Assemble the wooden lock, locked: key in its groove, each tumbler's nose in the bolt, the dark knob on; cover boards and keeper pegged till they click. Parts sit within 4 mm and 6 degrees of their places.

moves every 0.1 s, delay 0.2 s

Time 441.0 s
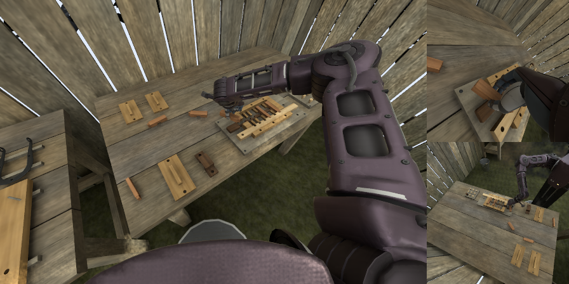C555 R521612364500600500557500582018t513523605i520553606m506554605r491535547l482536543e559538312

R540502513500520499500e508507499
R534510511500518499500e504512501
R525520508500513500500e501518503
R514521504500507500500e498515503
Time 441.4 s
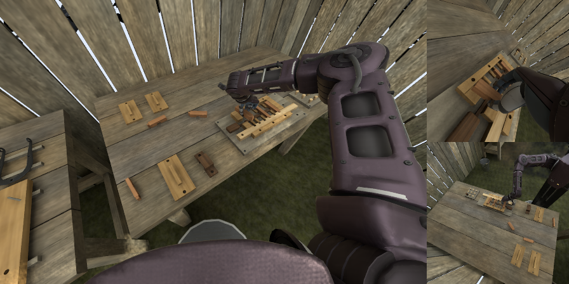C555 R537613370500600500578500563018t513523605i520553606m506554605r491535547l482536543e561539311

R505513501e498509502
hold
hold
hold
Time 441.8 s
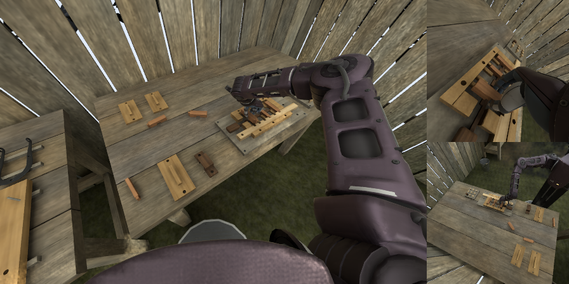C555 R542619372500600499583501556018t513523605i520553606m506554605r491535547l482536543e561544312

hold
hold
R499499498
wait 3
R499505500500501501500
R500509501500501502500
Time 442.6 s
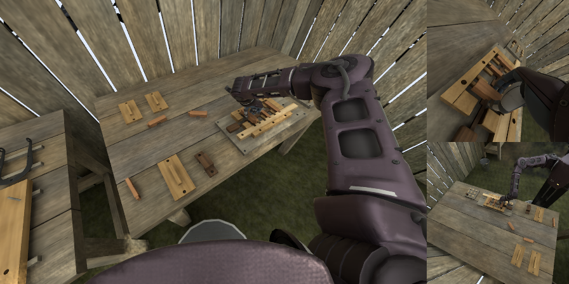C555 R542619371500600500583500556018t513523605i520553606m506554605r491535547l482536543e562544312

R500509501498500504500
R499504500497500505500
R498501498497500506500
R498500497497500506500
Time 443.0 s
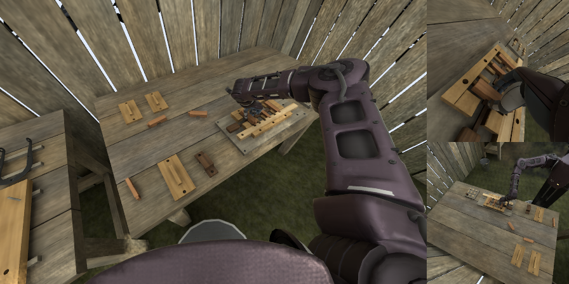C555 R542622372497600499583503555018t513523605i520553606m506554605r491535547l482536543e562546312

R500502497496500507500
R502504497495500507500
hold
R500501498
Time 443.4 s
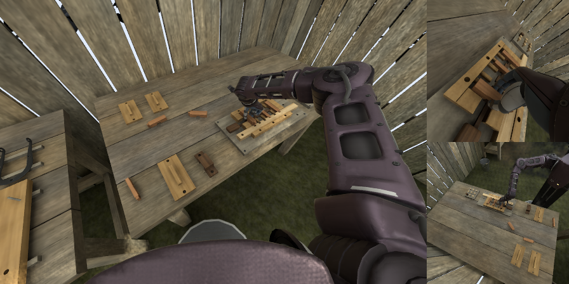C555 R542623371488599494583513555018t513523605i520554606m506554605r491535547l482536543e564547311

hold
hold
Rt500506498i500497499m500498499
Rt499500500i500499500m500499500
Rt500498500i500502500m500502500
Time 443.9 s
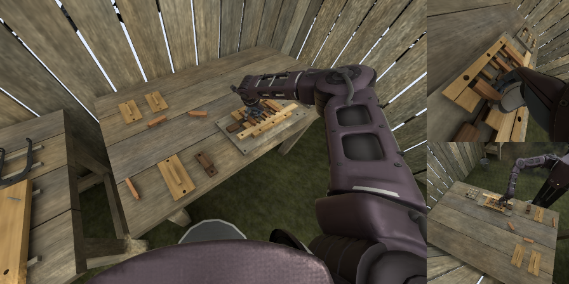C555 R542624371485598491582518554018t513523605i520554606m506554605r491535547l482536543e565548311

Rt500496500i500504500m500504500
Rt500495500i500506500m500506500r500500501l500500501
Rr500499504l501498503
Rt500499500i500502500m500502500r500499503l501498505
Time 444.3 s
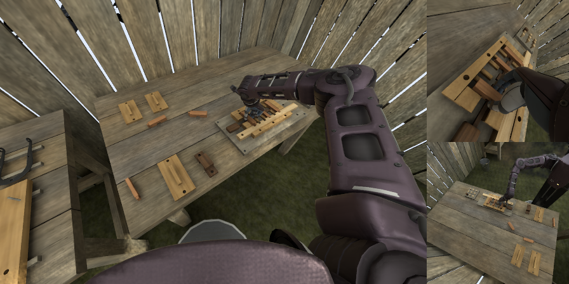C555 R542624371485598491582518554022t513521605i520556606m506556606r491535547l482536543e565548311

Rr500499505l500499503
R500495499l501498503
R499488499r500500504l500499502
R499483499r500500502l501499502
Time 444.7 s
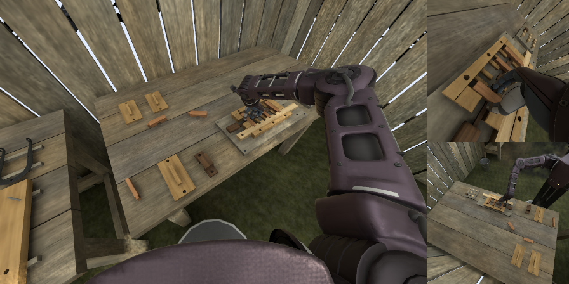C555 R542624371485598491582518554029t513518605i520560606m506560606r491534551l482534547e565548311

R499482499r500500502
R499486499l500500501
R499492499
Rl500500501
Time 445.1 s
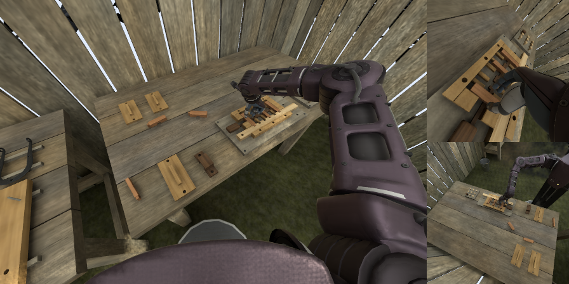C555 R542619371485598491582518554029t513519605i520560606m506560606r491534555l482532549e566545310

hold
hold
B502498504
B509491516
B518481534
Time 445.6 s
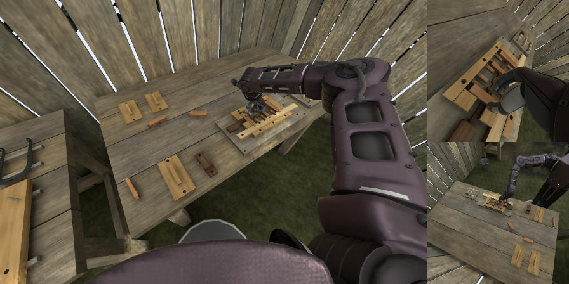C555 R542617371485598491582518554029t513519605i520560606m506560606r491534555l482532550e567544310

B527472550
B534466562
B537463567
B537463568
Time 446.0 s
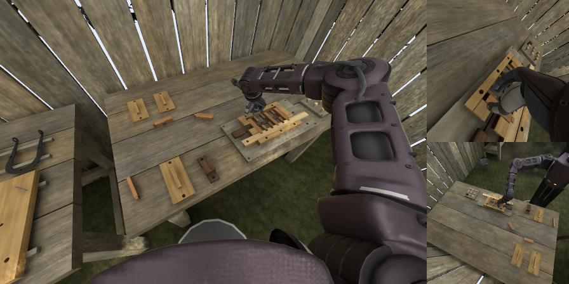C555 R542617371485598491582518554029t513519605i520560606m506560606r491534555l482532550e567544307

B534466563
R498498498500500500500 B529472553
B521480538
B510489520
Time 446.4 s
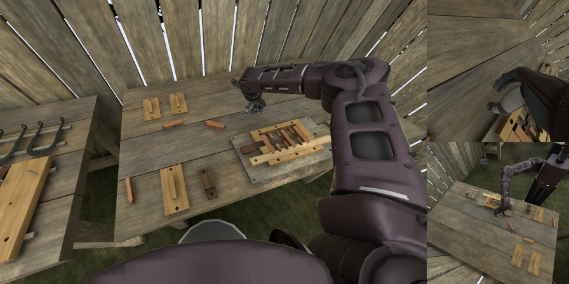C555 R542617371485598491582518554029t513519605i520560606m506560606r491534555l482532550e566544307

hold
hold
hold
hold
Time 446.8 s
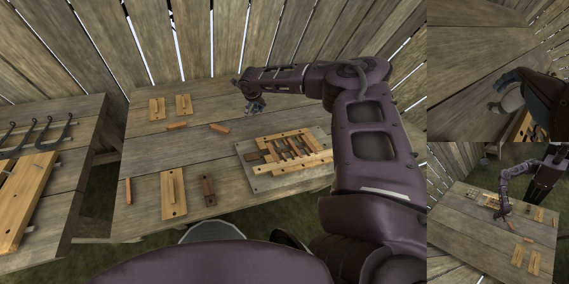C555 R542617370485598491582518554029t513519605i520560606m506560606r491534555l482532550e566544310

hold
hold
hold
R491499496501496499500t500499500i500501500m499501500
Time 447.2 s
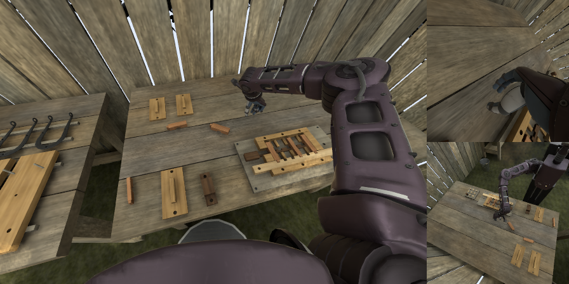C555 R542617371484598491582518554029t513519605i520560606m506560606r491534555l482532550e567544310

R482499494502492498500t500492500i500508500m499508500
R471499492502487497500
R466499490503484496500
R464499489504483496500
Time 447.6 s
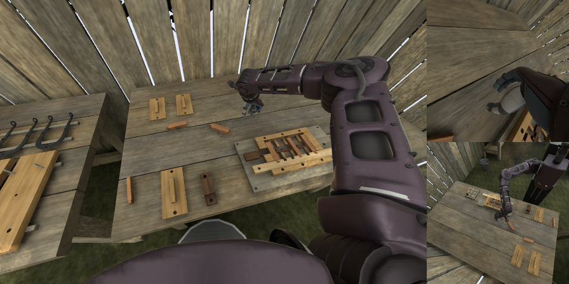C555 R538617370487599491578516560036t513515605i520564606m505564606r491534555l482532550e566544310

R464499489504483496500e485494504
R464499489504483496500e484495504
R464500489504483497500e483495504
R464501488504483497500
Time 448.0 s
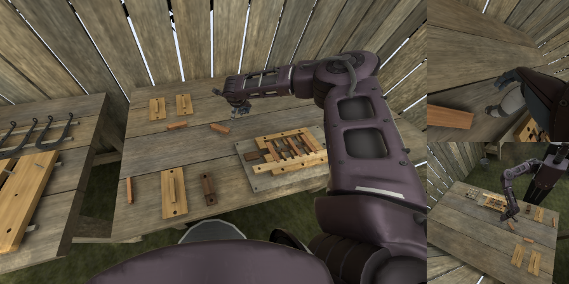C555 R525617366494600494563509577044t513511605i520568606m505568606r491534555l482532550e561542311

R466502489504484497500
R471507491504487498500
R480512493503491499500
R489510496501495500500
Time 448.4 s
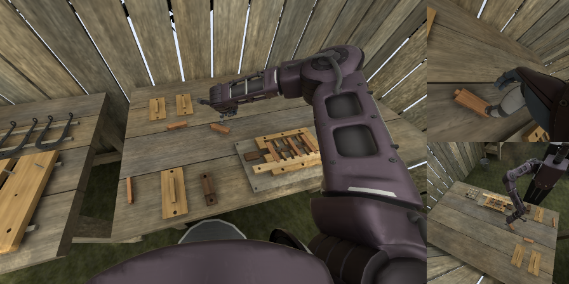C555 R512617362500600499545501589045t513511605i520568606m505568606r491534555l482532550e555541313

R496504498
hold
hold
hold
R499510499t500504499i500498499m500498499
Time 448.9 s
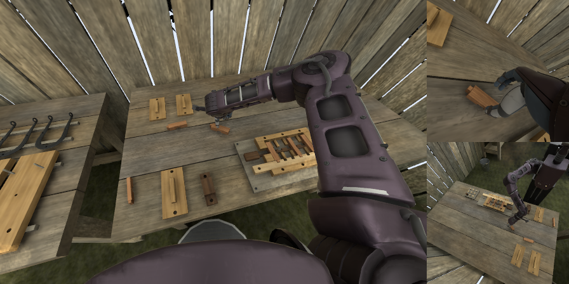C555 R508621361500600500539500592045t513511605i520568606m505568606r491534555l482532550e552543314

R499521499t500509499i499495499m500495499r500500498l500501498
R499527499t500503500i500498500m500498500r501500500l500501500e492517503
R499523500t500506500i500497500m500496500r500500499l500500499
R499514499t500497500i500501500m500501500r500500501l500500501
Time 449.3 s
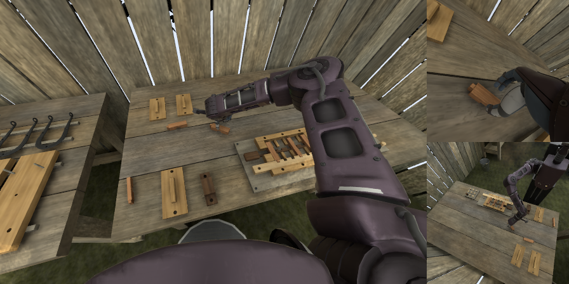C555 R508626361500600500539500592037t513516604i520565605m505565605r491534555l482533549e552546314

Rt500497500
R499500499
Rt500505500i500494500m500494500
Rt500512500i500489500m500488500l501500500
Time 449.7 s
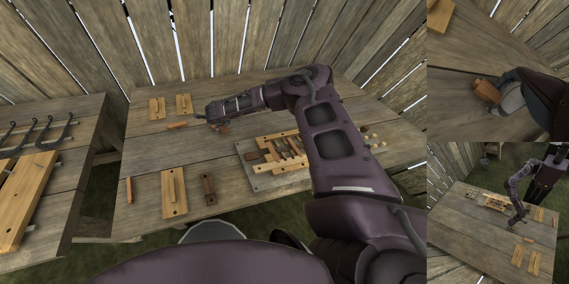C555 R508631361500600500539500592038t513515604i520565605m505565605r492534555l482533550e550549315

Ri500489500
Rt500503500i500499500m500499500
Rt501506498i500500499m500500498r500500498l500500498
Rt501509497i499499499m500499498
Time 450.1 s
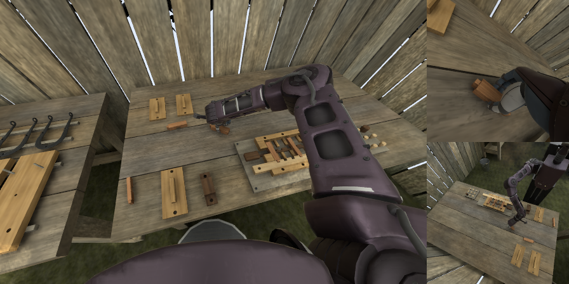C555 R508631361500600500539500592025t512520605i520557606m505557606r492534555l482533550e550549315

R500497499t501510498i499495499m500495499r500500497
R500485499i499494499m500494499l501500498
R500471499t500508499r500500498
R502456497501497499500r500500498l501501498e511469495
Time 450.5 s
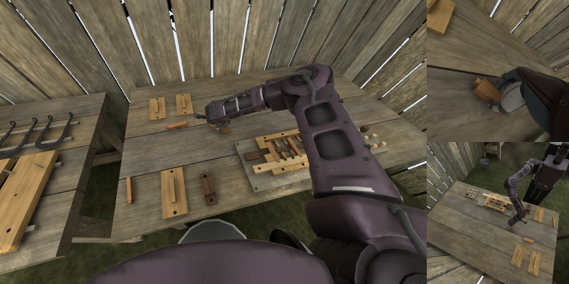C555 R508630361500600500539500592024t513522604i520559605m505559605r492534553l482533548e550549315

R507452495500493499500i500495499r500500498l500500498e520465491
R513462492500487500500e527471489
R518481490500483500500r500500498l500500498e534486488
R521494489500480500500e541501487
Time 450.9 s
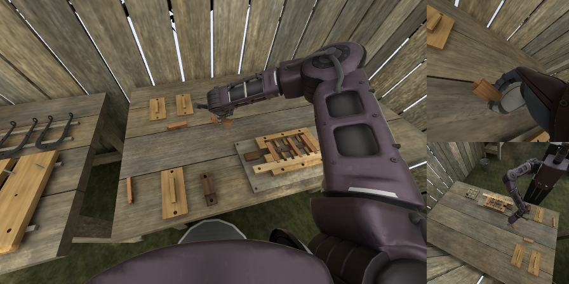C555 R510614360500600501533499594024t513521605i520558605m505558605r492534551l482534546e555539313

R522499489500479500500e543507485
R522500489500479500500r500501498l500501499e542508483
R520499489501479500500e540510481
R520499489501480500500e537509480
